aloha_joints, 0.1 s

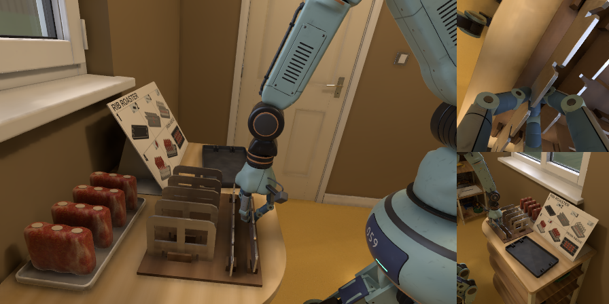R joints 6 29 125 3 17 -9, 370 -43 48, 1 0 -100, 100 0 1, 0, tips 0 -10 146, 4 4 145, -5 4 145. Torso joints 277. Base. Camera 445 455 435, -1 -92 -40, -99 -4 10
[0.109, 0.513, 2.188, 0.055, 0.300, -0.161, 0.00, 0.000, -0.010, 0.146, 0.004, 0.004, 0.145, -0.005, 0.004, 0.145, 0.277, 0.000, 0.000, 0.000]

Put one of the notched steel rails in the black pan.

[0.135, 0.483, 2.177, 0.059, 0.343, -0.190, 0.24, 0.000, 0.017, 0.127, -0.026, -0.014, 0.115, 0.025, -0.014, 0.116, 0.277, 0.000, 0.000, 0.000]
